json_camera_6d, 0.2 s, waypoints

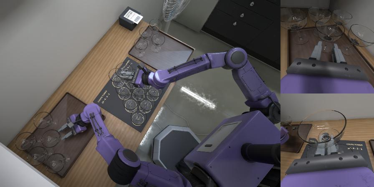R -87 -95 821, -89 -14 44, 30 -90 32, 10. L -403 211 798, -80 56 21, -51 -82 25, 36. Base. Camera 910, 6 -32 -95
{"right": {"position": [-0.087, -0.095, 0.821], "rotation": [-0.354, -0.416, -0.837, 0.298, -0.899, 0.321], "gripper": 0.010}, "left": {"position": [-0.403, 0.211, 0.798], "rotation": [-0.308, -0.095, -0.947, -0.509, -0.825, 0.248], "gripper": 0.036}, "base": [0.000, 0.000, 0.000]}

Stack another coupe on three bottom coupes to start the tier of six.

{"right": {"position": [-0.095, -0.093, 0.832], "rotation": [-0.352, -0.416, -0.839, 0.299, -0.899, 0.320], "gripper": 0.000}, "left": {"position": [-0.436, 0.238, 0.811], "rotation": [-0.307, -0.094, -0.947, -0.505, -0.827, 0.246], "gripper": 0.036}, "base": [0.000, 0.000, 0.000]}
